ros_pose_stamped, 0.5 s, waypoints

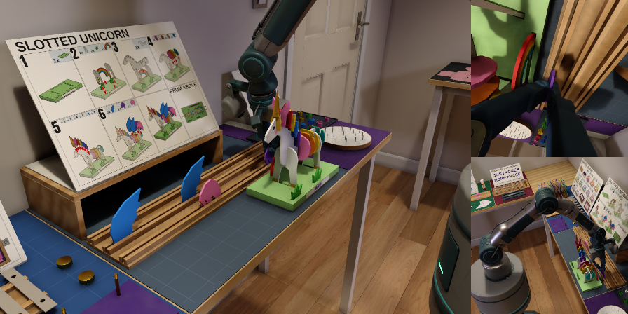R 589 -232 59, -5 -27 -96, 98 -18 0, 3. Base. Camera 245 666 471, 40 -82 -41, -90 -45 0
pose: {position: {x: 0.5887, y: -0.2316, z: 0.0591}, orientation: {x: 0.761, y: 0.634, z: -0.106, w: 0.090}}
gripper: {position: 0.0032}
base: {forward: 0.0000, left: 0.0000, turn_left: 0.000}

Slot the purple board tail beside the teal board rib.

pose: {position: {x: 0.5744, y: -0.2415, z: 0.1335}, orientation: {x: 0.765, y: 0.638, z: -0.065, w: 0.057}}
gripper: {position: 0.0000}
base: {forward: 0.0001, left: -0.0001, turn_left: 0.000}
